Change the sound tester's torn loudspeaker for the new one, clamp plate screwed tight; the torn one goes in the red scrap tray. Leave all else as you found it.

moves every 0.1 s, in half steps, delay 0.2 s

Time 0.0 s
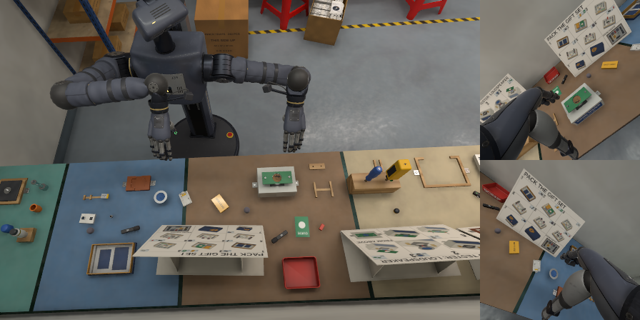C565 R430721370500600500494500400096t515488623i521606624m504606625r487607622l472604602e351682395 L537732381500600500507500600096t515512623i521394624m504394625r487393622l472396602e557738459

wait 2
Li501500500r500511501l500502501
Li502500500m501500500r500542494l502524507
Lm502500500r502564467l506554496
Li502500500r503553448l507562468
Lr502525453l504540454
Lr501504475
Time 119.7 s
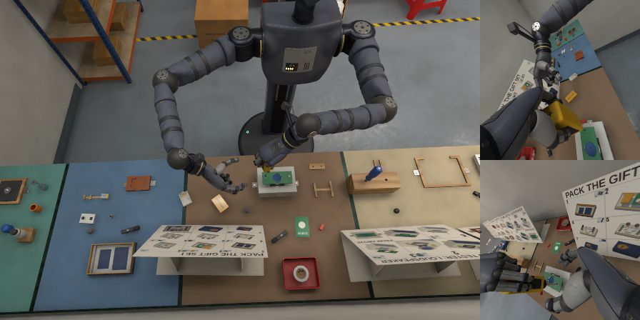C565 R492727342581538544525544414076t515502624i524592626m506592625r490540566l478539559e426697419 L517725354498600504593501537036t514480624i524430625m507429625r490457556l478458551e613698385

hold
hold
hold
hold
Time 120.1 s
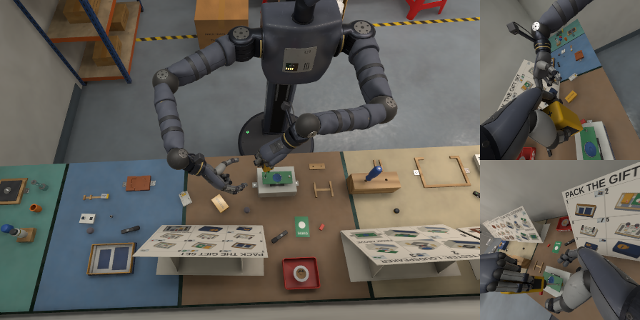C565 R492727342581538544525544414076t515502624i524592626m506592625r490540566l478539559e426697419 L517725354498600504593501537036t514480624i524430625m507429625r490457556l478458551e613698385

hold
hold
hold
L501518499
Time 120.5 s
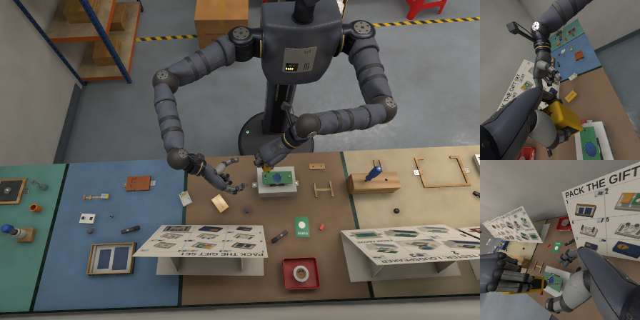C565 R492727342581538544525544414076t515502624i524592626m506592625r490540566l478539559e426697419 L517725354498600504593501537036t513480624i524430625m507429625r490457556l478458551e613698385

Lt504464488m499518493
L500518500501502499500
Lt494463487m499514494
Lt488463488m500511496
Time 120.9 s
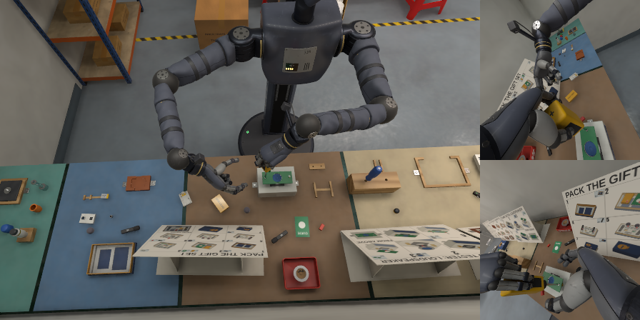C565 R492728342581538544525544414076t515502624i524592626m506592625r490540566l478539559e426697419 L518726353498600504592501538035t524481624i523429625m506434624r490457556l478458551e614698385

Lt483462488m500509497
Lt482462487
L497514503501498499500t480462487
L497510503501488499500
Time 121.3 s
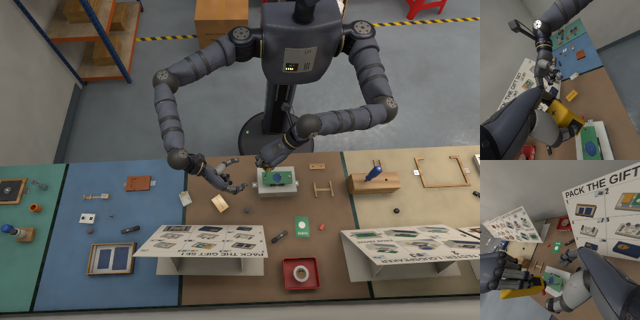C565 R492727342581538544525544414076t515502624i524592626m506592625r490540566l478539559e426697419 L518726353497600504592501539034t529481624i521429625m506436623r490457556l478458551e614699385

L499506501500484497500t480462486
L499502501500482497500
L499500499500484500500
L499498499500488500500t484463487m501512495
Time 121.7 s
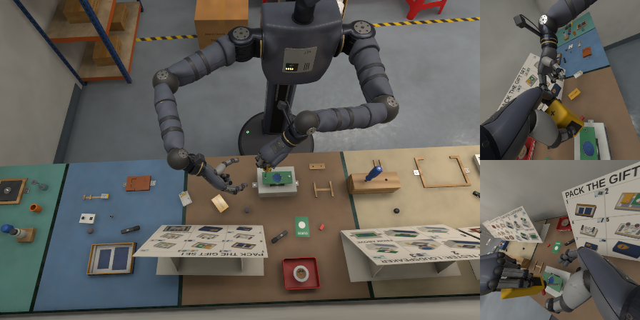C565 R492728342581538544525544414076t515502624i524592626m506592625r490540566l478539559e426698419 L518725354497600504587500550035t524481624i522429625m505434624r490457556l478458551e614698385

L500494500500492500500
L501490499500494500500
L501478499500498500500
L504464499e497476500
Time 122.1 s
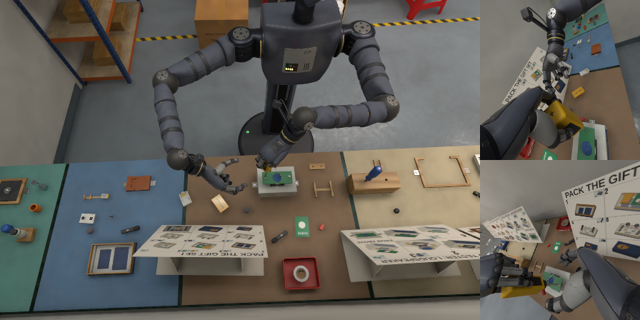C565 R492728342581538544525544414076t515502624i524592626m506592625r490540566l478539559e426697420 L517725354497600504580500560036t519481624i523429625m506432625r490457556l478458551e614696385

L523456501t501463488i499520495m499515494e518476502
L542450502e537480504
L561452504e546486506
L573482506e558500509
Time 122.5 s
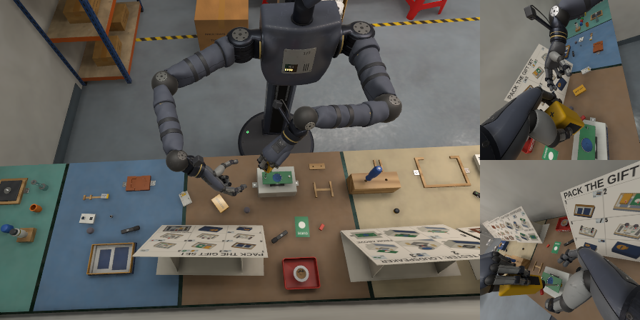C565 R491728341581538544526545414076t515502624i524592626m506592625r490540566l478539559e426697419 L520724353498600504579499561036t518479625i523428626m507430626r490457556l478458551e616694385

L571504500e563510513
L565506494501500499500
L557504497
L545498502
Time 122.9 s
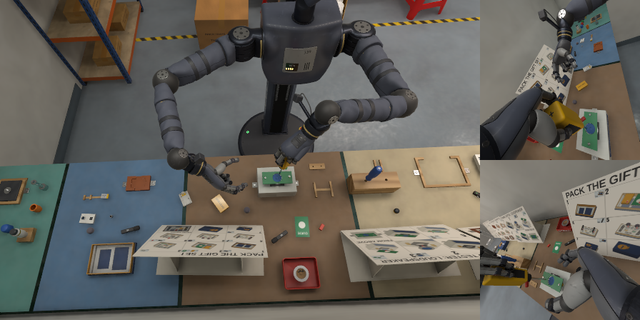C565 R492728342581538544525544414076t515502624i524592626m506592625r490540566l478539559e426697419 L535719353497600503580501560036t517480625i524428626m507429626r490457556l478458551e628693388

L525496504
hold
hold
L499500499
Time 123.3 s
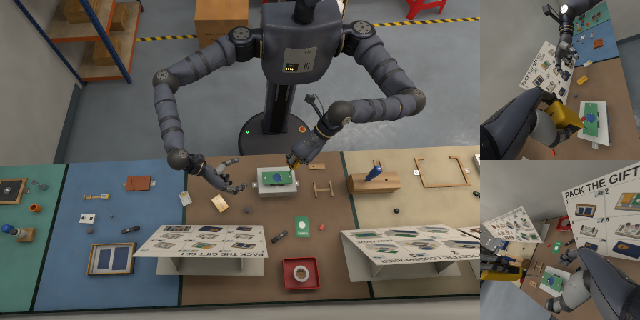C565 R492728342581538544525544414076t515502624i524592626m506592625r490540566l478539559e426698419 L543719353497600503580500560036t517480625i524428626m507429626r490457556l478458551e636695390

Lt504465487m499518493
hold
hold
hold
